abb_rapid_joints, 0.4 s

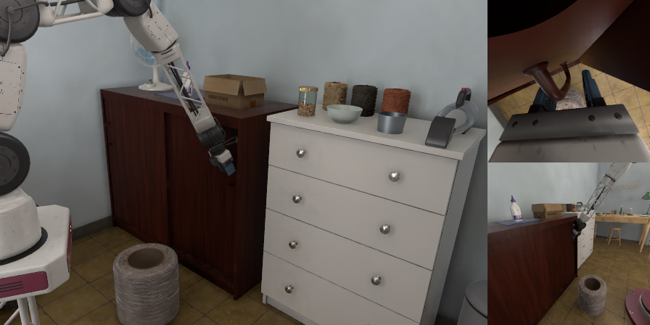R joints -31 14 56 77 -52 11 68, 792 434 664, 46 11 -88, 22 -98 0, 44. Camera 267 -981 1212, 37 87 -32, 92 -38 3
MoveAbsJ [-31.2,14.0,55.6,76.8,-52.4,10.7,68.4], vmax, fine, tool0;
g_MoveTo 43.8;

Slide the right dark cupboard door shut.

MoveAbsJ [-31.4,13.1,53.6,80.6,-50.3,10.8,66.6], vmax, fine, tool0;
